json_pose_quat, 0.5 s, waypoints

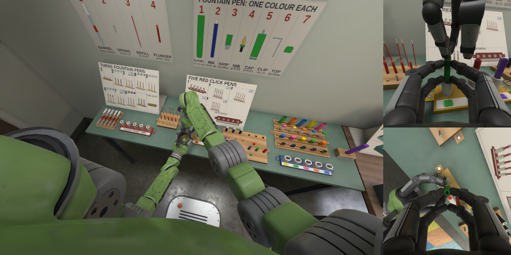R 517 119 101, 0 0 -100, 85 -53 0, 6, tips 18 -11 146, 18 11 145, -18 8 144, -18 -6 144. L 518 136 55, 99 -15 -2, -15 -99 0, 9, tips 18 13 146, 18 -12 145, -18 -12 146, -18 12 146. Base. Camera 99 16 836, 51 11 -86, 22 -98 0
{"right": {"position": [0.517, 0.119, 0.101], "rotation": [0.002, -0.874, -0.486, 0.001], "gripper": 0.006, "thumb": [0.018, -0.011, 0.146], "index": [0.018, 0.011, 0.145], "middle": [-0.018, 0.008, 0.144], "ring": [-0.018, -0.006, 0.144]}, "left": {"position": [0.518, 0.136, 0.055], "rotation": [0.053, 0.712, -0.052, 0.698], "gripper": 0.009, "thumb": [0.018, 0.013, 0.146], "index": [0.018, -0.012, 0.145], "middle": [-0.018, -0.012, 0.146], "ring": [-0.018, 0.012, 0.146]}, "base": [0.000, 0.000, 0.000]}

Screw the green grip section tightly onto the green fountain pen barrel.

{"right": {"position": [0.508, 0.136, 0.102], "rotation": [-0.001, -0.999, 0.038, 0.002], "gripper": 0.000, "thumb": [0.018, -0.002, 0.143], "index": [0.018, 0.000, 0.140], "middle": [-0.018, 0.000, 0.141], "ring": [-0.018, 0.002, 0.140]}, "left": {"position": [0.518, 0.137, 0.054], "gripper": 0.000, "thumb": [0.018, 0.008, 0.144], "index": [0.018, -0.006, 0.143], "middle": [-0.018, -0.005, 0.143], "ring": [-0.018, 0.003, 0.143]}}
